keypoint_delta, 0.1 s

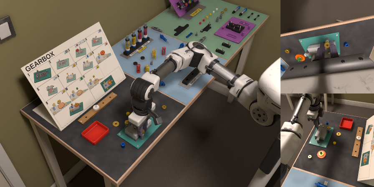R 6 891 696, 0 100 0, -58 0 -81, 18. Camera 952, 0 70 71, 100 0 0

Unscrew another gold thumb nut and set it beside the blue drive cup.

R500500500482500499518500501
